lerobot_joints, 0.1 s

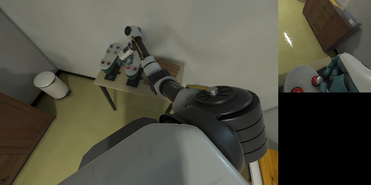R joints 39 16 67 50 -99 -75, 549 -258 191, 0 0 -100, 23 97 0, 8, tips 17 31 106, 18 64 108, 6 43 74, -10 40 66, -21 39 60. Torso joints 441. Base. Head -33 61. Camera 49 -41 785, 40 -26 -88, -54 -84 0
{"j1.pos": 39.3, "j2.pos": 15.6, "j3.pos": 66.7, "j4.pos": 49.7, "j5.pos": -98.8, "j6.pos": -74.5, "grip.pos": 8, "thumb_x.pos": 17.3, "thumb_y.pos": 30.6, "thumb_z.pos": 106.2, "index_x.pos": 17.6, "index_y.pos": 63.6, "index_z.pos": 107.9, "middle_x.pos": 6.4, "middle_y.pos": 43.3, "middle_z.pos": 74.3, "ring_x.pos": -10.1, "ring_y.pos": 40.1, "ring_z.pos": 66.3, "little_x.pos": -21.4, "little_y.pos": 39.3, "little_z.pos": 59.6, "t1.pos": 440.9, "forward.pos": 0.0, "left.pos": 0.0, "turn_left.pos": 0.0, "pan.pos": -33.0, "tilt.pos": 61.1}

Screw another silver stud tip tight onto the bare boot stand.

{"j1.pos": 35.6, "j2.pos": 16.3, "j3.pos": 72.9, "j4.pos": 51.0, "j5.pos": -99.9, "j6.pos": -72.1, "grip.pos": 8, "thumb_x.pos": 17.6, "thumb_y.pos": 31.1, "thumb_z.pos": 106.0, "index_x.pos": 17.2, "index_y.pos": 63.7, "index_z.pos": 108.3, "middle_x.pos": 6.3, "middle_y.pos": 43.3, "middle_z.pos": 74.4, "ring_x.pos": -10.1, "ring_y.pos": 40.1, "ring_z.pos": 66.3, "little_x.pos": -21.1, "little_y.pos": 39.3, "little_z.pos": 59.3, "t1.pos": 440.9, "forward.pos": -0.1, "left.pos": 0.0, "turn_left.pos": 0.0, "pan.pos": -33.0, "tilt.pos": 61.1}
